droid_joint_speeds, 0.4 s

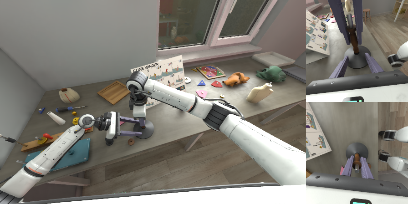R joints 60 3 -67 85 -123 105 163, 433 33 873, 0 0 -100, -100 2 0, 26. L joints 15 36 -33 98 -95 59 -63, 429 64 810, 13 -81 -58, -99 -16 0, 67. Torso joints 386. Base. Camera 147 -4 1352, 66 -4 -75, -6 -100 0

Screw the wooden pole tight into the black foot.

[0.00, -0.01, 0.00, -0.01, -0.01, 0.01, 0.07, 0.70, 0.00, 0.00, 0.00, 0.00, 0.00, 0.00, 0.00, 0.48, 0.000, 0.000, 0.000, 0.000]
